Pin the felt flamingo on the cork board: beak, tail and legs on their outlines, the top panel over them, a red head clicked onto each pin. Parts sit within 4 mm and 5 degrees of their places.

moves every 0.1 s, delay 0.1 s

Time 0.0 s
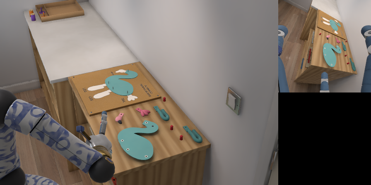C534 R461700480481531593598497521142t500418647i571541647m429541647e407637439

hold
B500502500
B501506502
B503512504
B504519505
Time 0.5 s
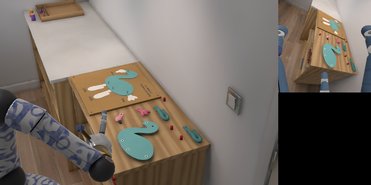C534 R461700482481531593598497521142t500418647i571541647m429541647e407637440

B505525506
B506531508
B507537510
B508542512
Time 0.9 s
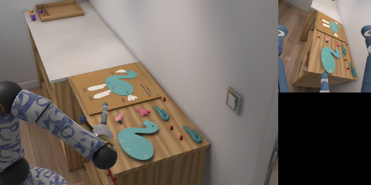C534 R462700495479531593597497523142t500418647i571541647m429541647e408637450

B509547513
B510551514
B510555515
B511558516
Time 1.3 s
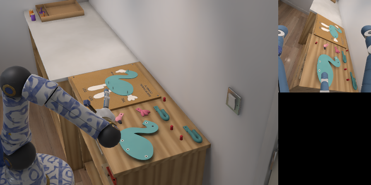C534 R461700519475531592596497527142t500418647i571541647m429541647e409637471

B512562516
B512564517
B512566518
B512566518
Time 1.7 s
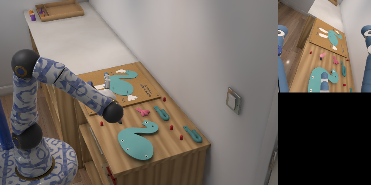C534 R459700549471531590595497532142t500418647i571541647m429541647e410637498

B513566518
B512566518
B512565518
B512564517
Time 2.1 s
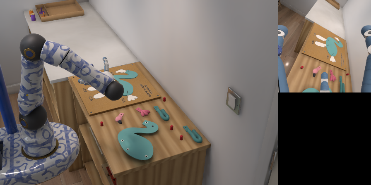C534 R455700581466531589593497536142t500418647i571541647m429541647e409637528

B512561516
B511559515
B510555515
B510552514
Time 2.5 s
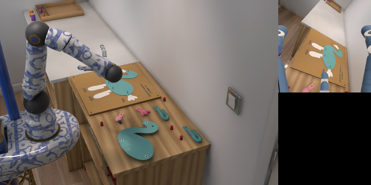C534 R451700610462531587591497541142t500418647i571541647m429541647e406637556

B509547513
B508543512
B507537510
B507532508
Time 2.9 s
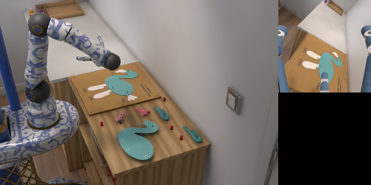C534 R446700633459531586590497544142t500418647i571541647m429541647e403637577

B506526507
B504520506
B502513504
B501507502
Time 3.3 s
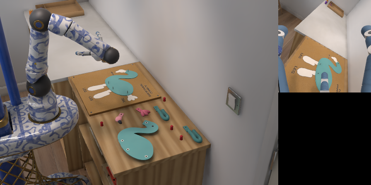C534 R443700644457531585589497546142t500418647i571541647m429541647e402637589

hold
hold
hold
hold
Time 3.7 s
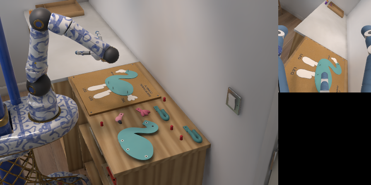C534 R443700645457531585589497546142t500418647i571541647m429541647e401637591

R500500500
R502500497499501497500t500506500i495497500m505497500
R505502493498501493500t500512500i490494500m510494500
R508506488496501488500t500511500i490494500m510494500
R511511484494502483500t500509499i491495499m509495499
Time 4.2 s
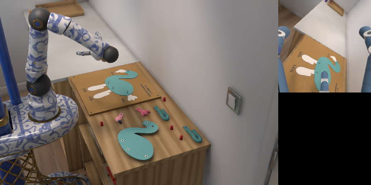C534 R444700644459534585589494545135t500424647i566538647m434538647e400637591

R513519481493502480500t500506500i491495500m509495500
R514524480492501480500t500505500i490495500m510495500
R515528480490500480500t500506500i490494500m510494500
R514530481488499481500t500507500i490494500m510494500
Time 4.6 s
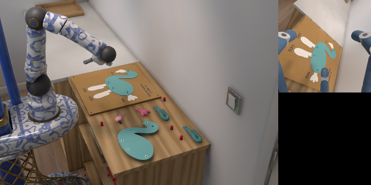C534 R449708636472550582586475545111t500434647i554531647m446531647e397636592

R513531481488499483500t500508500i490494500m510494500
R514532482487498484500t500508500i490494500m510494500
R513532483487497485500t500508500i490494500m510494500
R512532484486496486500t500508500i490494500m510494500
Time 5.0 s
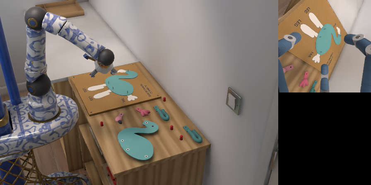C534 R456721628485568572576462552086t500443647i542524647m458524647e397636592

R512532484485495487500t500509500i489494500m511494500
R512533484485495488500t500510500i495497500m505497500
R512534485485495490500t500512500i495497500m505497500
R512534486485494491500t500512500i497498500m503498500
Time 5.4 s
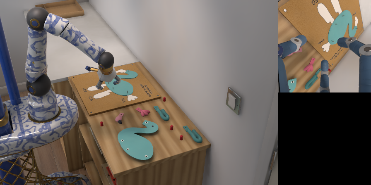C534 R461735621495582557565459565062t500454647i531518647m469518647e399637591

R512534486484493492500t500504499i494497498m506497498
R511534486484493493500t500516495i477487491m523487491
R510535486484493495500t500504500i499500500m501500500
R510535487484493496500t500510498i491495497m509495497
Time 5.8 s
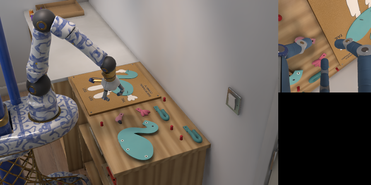C534 R467750615500592538553467578042t500466646i523513645m477513645e406638590

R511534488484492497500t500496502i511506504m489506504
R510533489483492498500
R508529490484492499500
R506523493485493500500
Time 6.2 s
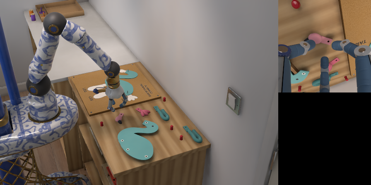C534 R471764609502599517542484589040t500470646i523514646m477514646e417642590

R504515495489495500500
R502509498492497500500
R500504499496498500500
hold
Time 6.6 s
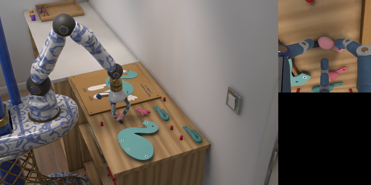C534 R473772606501600502534498594047t500468646i527515647m473515647e423645595

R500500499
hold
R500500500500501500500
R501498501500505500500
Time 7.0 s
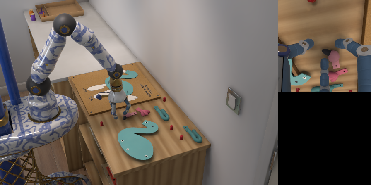C534 R473772606501600500533499594047t500468646i527516647m473516647e424645595

R503495503500510500500
R508492506500518500500
R512490509500525500500
R516493512500530500500
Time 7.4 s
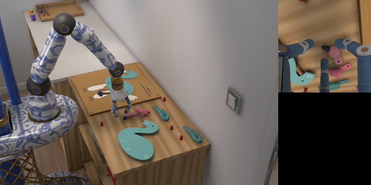C534 R475770608501600500551499586047t500468646i527516647m473516647e423645597

R519497514500531500500
R517503513500531500500
R513507510500529500500
R507508506500522500500
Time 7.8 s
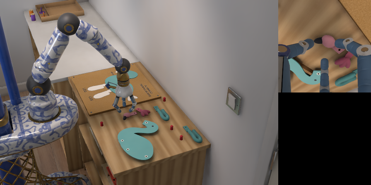C534 R482769613501600500583500556047t500468646i527516647m473516647e426647602

R503506502500514500500
R501503500500507499500
hold
hold
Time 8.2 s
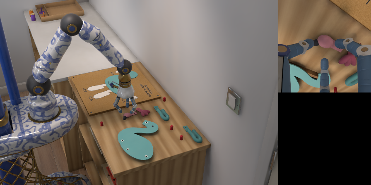C534 R484772614501600500592499540047t500468646i527516647m473516647e429649605

hold
R499506501500501500500
R498512501
R499515501
R500515500
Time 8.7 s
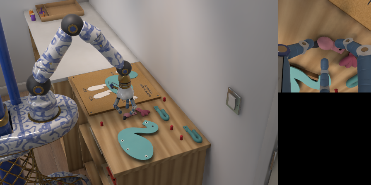C534 R483774615501600500592499539047t500468646i527516647m473516647e430650605

R500513500
R499511500t500502500i498499500m502499500
R499507500t500507500i493496500m507496500
R500505500t500511500i490494500m510494500
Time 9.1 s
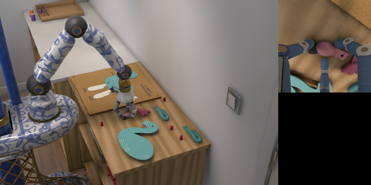C534 R483780615501600500592499539046t500468646i527515647m473515647e434653606

Rt500511500i489494500m511494500
Rt500508500i489494500
Rt500502498i496498497m505497497
Rt500505497i491496495m509495495
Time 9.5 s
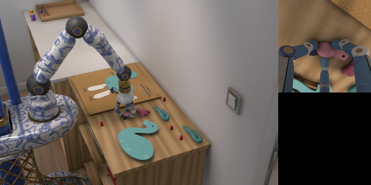C534 R483780615502600500592499539032t500476648i521512648m479512648e434653606

Rt500508495i488493492m513493492
R499502499i488494494m512493494
hold
hold
